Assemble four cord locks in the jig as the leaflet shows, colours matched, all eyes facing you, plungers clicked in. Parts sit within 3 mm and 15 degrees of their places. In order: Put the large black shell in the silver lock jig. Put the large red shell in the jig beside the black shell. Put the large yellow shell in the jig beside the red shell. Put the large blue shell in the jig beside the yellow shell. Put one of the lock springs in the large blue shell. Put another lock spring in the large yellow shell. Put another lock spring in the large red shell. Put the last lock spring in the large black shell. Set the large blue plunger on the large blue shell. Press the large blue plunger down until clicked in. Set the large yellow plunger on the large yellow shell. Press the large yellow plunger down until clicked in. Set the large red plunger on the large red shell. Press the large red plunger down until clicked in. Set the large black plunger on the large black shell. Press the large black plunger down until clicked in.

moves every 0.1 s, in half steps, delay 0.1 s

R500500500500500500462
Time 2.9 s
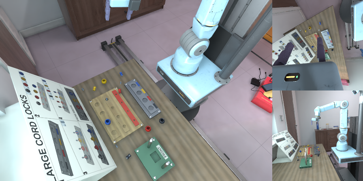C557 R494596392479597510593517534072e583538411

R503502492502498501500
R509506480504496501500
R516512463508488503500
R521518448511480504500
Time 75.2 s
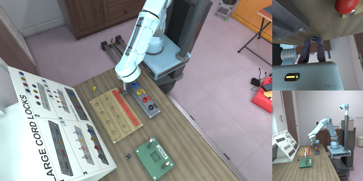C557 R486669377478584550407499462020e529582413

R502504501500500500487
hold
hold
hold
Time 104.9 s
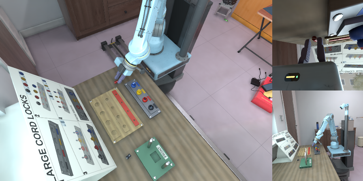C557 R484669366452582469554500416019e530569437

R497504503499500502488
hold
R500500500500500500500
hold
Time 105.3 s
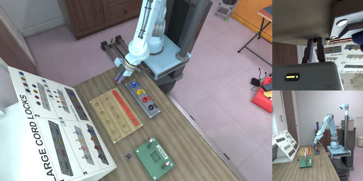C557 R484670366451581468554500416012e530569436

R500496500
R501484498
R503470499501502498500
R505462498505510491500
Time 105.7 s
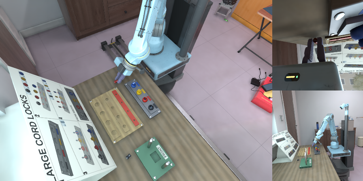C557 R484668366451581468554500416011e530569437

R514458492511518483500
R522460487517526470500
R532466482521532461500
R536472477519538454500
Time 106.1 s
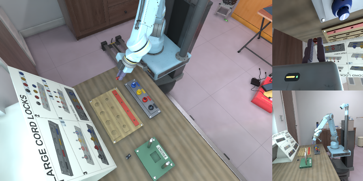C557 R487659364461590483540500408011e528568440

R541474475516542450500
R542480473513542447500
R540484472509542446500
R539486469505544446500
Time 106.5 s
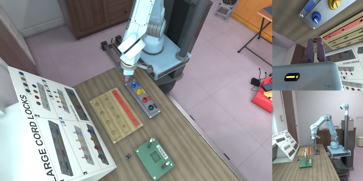C557 R496654359494600499510500400011e523571433

R539488469500544447500
R540492468496544447500
R538494467491544448500
R538496465487544448500
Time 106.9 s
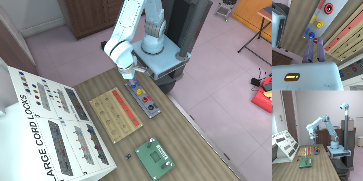C557 R503651353528596495482500402011e516575428

R535500464484544450500
R535506464481544453500
R530512464478542456500
R526518469479536465500
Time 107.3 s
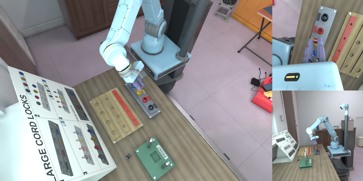C557 R511651345554578470451500413011e511576429

R517526476482530472500
R512530485487520483500
R505532493493510491500
R503522499497504497500
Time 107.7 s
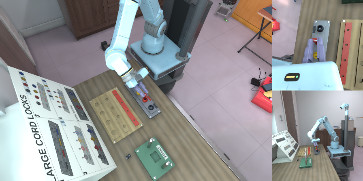C557 R515655339560561448434501425011e508577428

hold
hold
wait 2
R501504498
R501508498
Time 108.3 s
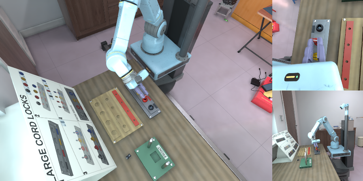C557 R515658339560559446433501426011e507578428

R500510500
R500510500
R500512500
R500512500
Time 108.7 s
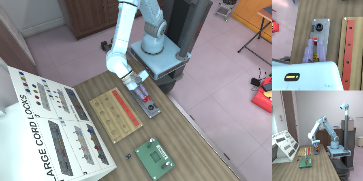C557 R515660339560559446433501426011e506579427

R500510500
R500510500
R500510500
R500512500
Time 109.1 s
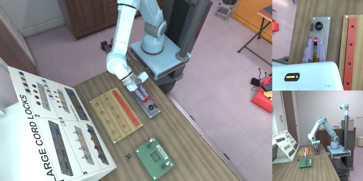C557 R515662339560559446433501426011e505579426

R500516500
R500520500
hold
R501502498502500501500
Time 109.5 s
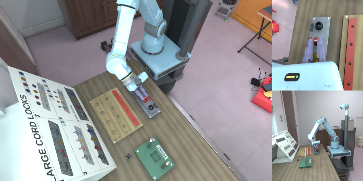C557 R515662339561558445433501426011e504580426

R501502498501500503500
hold
R500502500
hold
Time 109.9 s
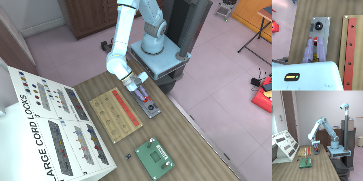C557 R515662339560558445433500426011e505580426

hold
R500502500502500501510
R500502500501498503507
hold
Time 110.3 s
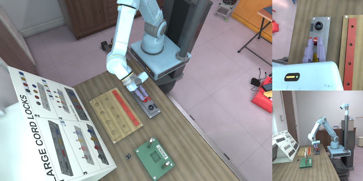C557 R515662339560559446433501426013e505580426

R500502500500500500500
hold
R501502498
R499500497
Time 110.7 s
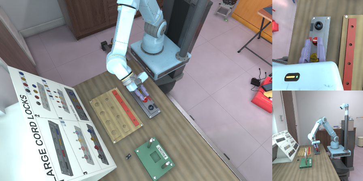C557 R515662339560559446433500426018e505580426

R499492497
R498486499
R500484500
R502486501502500501500
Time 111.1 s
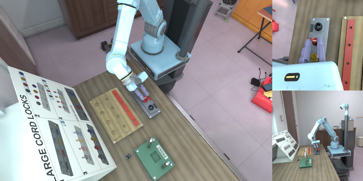C557 R515661338560559446433500426018e505579426

R512490507503500503500
R520498514502500505500
R516504510502500505500
R505508504
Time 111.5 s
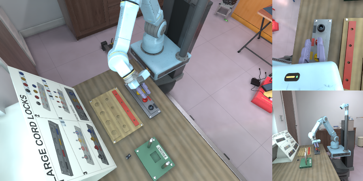C557 R517659340559561447433500426018e508577428

R500512500
R500512500
R500516500
R500520500
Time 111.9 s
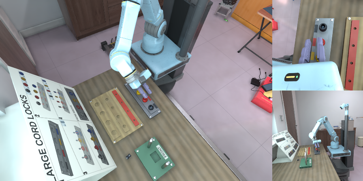C557 R518660340558562447433499426018e508577428

hold
R498516499
R498508499
R498498499
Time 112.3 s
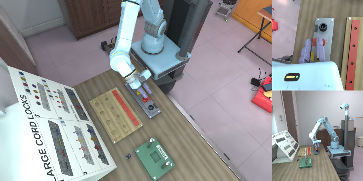C557 R518660340559561447433499426018e508577428

R501488498
R501478498
R500474500
R500476500
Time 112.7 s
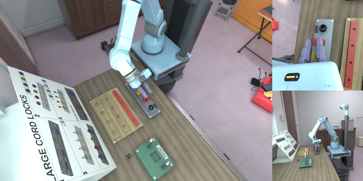C557 R518658340558562447433500426018e509576429

R500484500
hold
hold
hold
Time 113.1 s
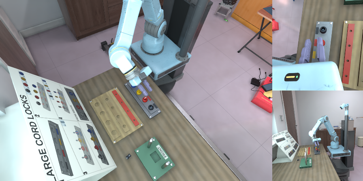C557 R518654340558562447433500426018e511575430

B500504500
B500516500
B500531500
B500544500
B500549500
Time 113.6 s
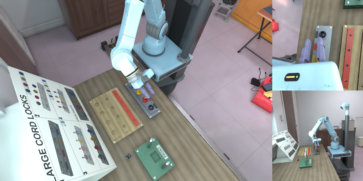C557 R521654335558562447433500426018e514575425

B500547500
B500537500
B500521500
hold
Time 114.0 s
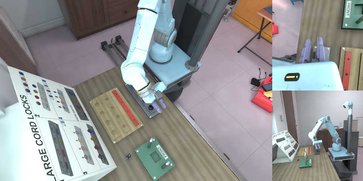C557 R532654318558562447433500426018e525575409

hold
hold
hold
hold
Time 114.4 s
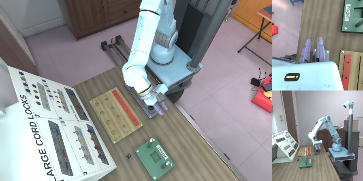C557 R533654317558562447433500426018e526575407

R491502490500500500509
R478502479501500503500
R460504464504502506500
R448502451507502509500
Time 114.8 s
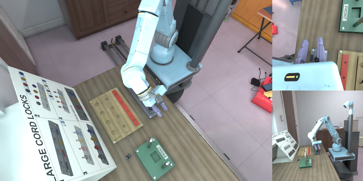C557 R530655315558563448433500426027e524577406

R429504438512502513500
R421504431515502516500
R418506427517504519500
R421508431518504521500
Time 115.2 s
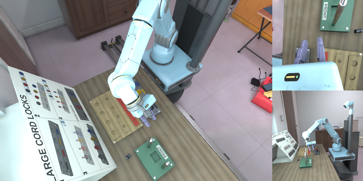C557 R516655303551572453432500426027e520584395

R428510435517504519500
R437512439515504516500
R443516441513504516500
R456520446512504515500
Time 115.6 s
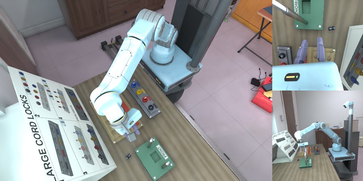C557 R502657291541582461431500428027e517599380

R468524454509502512500
R488526468504502508500
R497520484501502503500
hold
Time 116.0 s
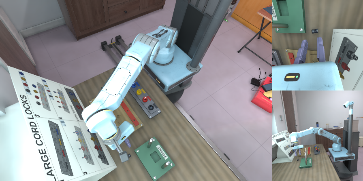C557 R493662280532589468429500429027e514614369

hold
hold
hold
R507516492
